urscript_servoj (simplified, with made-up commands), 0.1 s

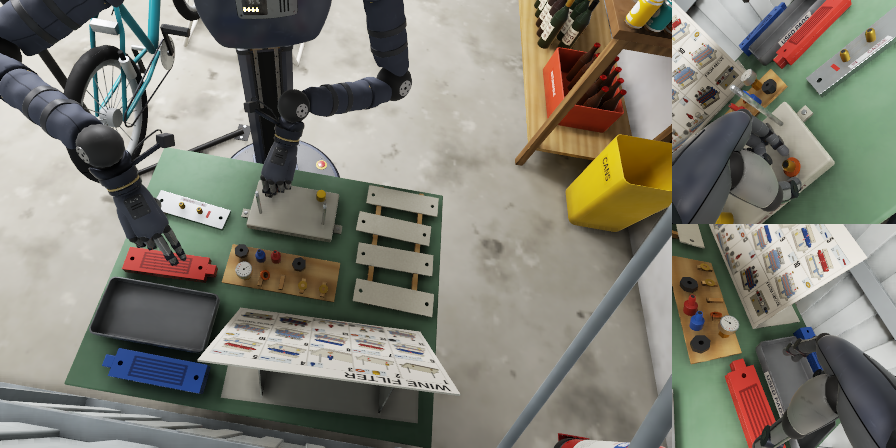R joints 33 68 -46 118 53 -56 27, 490 -279 952, 0 0 -100, 94 34 0, 96, tips 15 -12 123, 24 105 124, 6 106 125, -10 40 67, -22 39 60. L joints 13 19 -65 120 -4 -77 40, 341 -40 837, 2 -3 -100, -86 50 -3, 17, tips 15 -25 124, 15 -69 126, 7 -44 70, -10 -39 61, -21 -39 55. Torso joints 765. Camera 892 -66 1751, -41 16 -90, 21 97 8
right: servoj([0.5796, 1.1810, -0.8044, 2.0624, 0.9184, -0.9783, 0.4796])
right: rq_move(0)
right: set_thumb([0.015, -0.012, 0.123])
right: set_index([0.024, 0.105, 0.124])
right: set_middle([0.006, 0.106, 0.125])
right: set_ring([-0.010, 0.040, 0.067])
right: set_little([-0.022, 0.039, 0.060])
left: servoj([0.2215, 0.3244, -1.1320, 2.0858, -0.0730, -1.3367, 0.7013])
left: rq_move(209)
left: set_thumb([0.015, -0.025, 0.124])
left: set_index([0.015, -0.069, 0.126])
left: set_middle([0.007, -0.044, 0.070])
left: set_ring([-0.010, -0.039, 0.061])
left: set_little([-0.021, -0.039, 0.055])
set_torso([0.765])

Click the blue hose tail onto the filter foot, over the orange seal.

right: set_ring([-0.010, 0.040, 0.066])
right: set_little([-0.022, 0.038, 0.060])
left: servoj([0.2247, 0.3219, -1.1299, 2.0949, -0.0695, -1.3494, 0.6984])
left: rq_move(208)
left: set_thumb([0.015, -0.024, 0.124])
left: set_middle([0.007, -0.044, 0.072])
left: set_ring([-0.010, -0.040, 0.064])
left: set_little([-0.022, -0.039, 0.058])
